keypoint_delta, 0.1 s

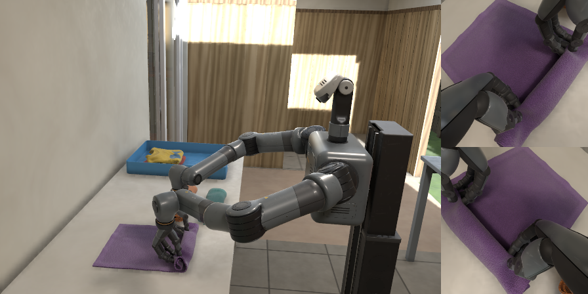R -119 772 1349, 55 83 -6, -82 53 -19, 2, tips 17 41 122, 25 60 125, 6 58 125, -13 56 121. L -132 774 1180, 56 83 -5, 77 -54 -35, 3, tips 18 -40 122, 25 -59 125, 6 -60 125, -13 -53 121. Base. Camera 1605, 1 30 95, 100 -3 0

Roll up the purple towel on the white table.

R506492499491510506462519501t500487502i500504500m500507500r499507500 L507493500483514499471515503t499509501i500497499m500497499r499491500
